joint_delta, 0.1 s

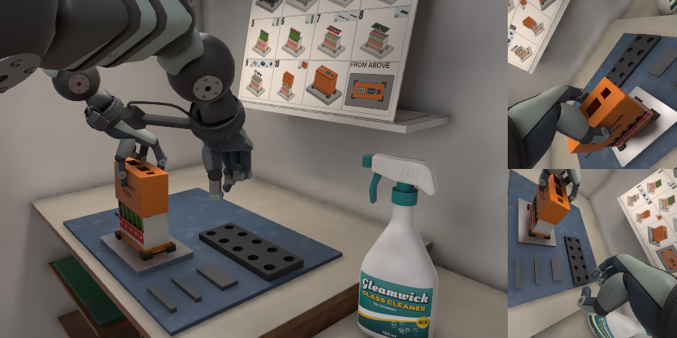R joints 146 53 50 115 47 -18 -62, 476 -196 178, 0 1 -100, 76 65 0, 11, tips 15 23 90, 15 57 92, 5 36 62, -8 34 55. L joints 144 11 60 118 62 -7 14, 452 52 150, -6 5 -100, -100 -5 5, 47, tips 13 -9 104, 20 -68 105, 6 -69 105, -8 -36 46. Torso joints 710. Base. Camera 192 -672 378, 55 79 -28, 81 -58 -2

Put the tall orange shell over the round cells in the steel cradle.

R500500500500500500500501t500500500i500500500m500500500r500500500 L491537496524479528509486t502476496i499512499m500510498r500500500 B500500500
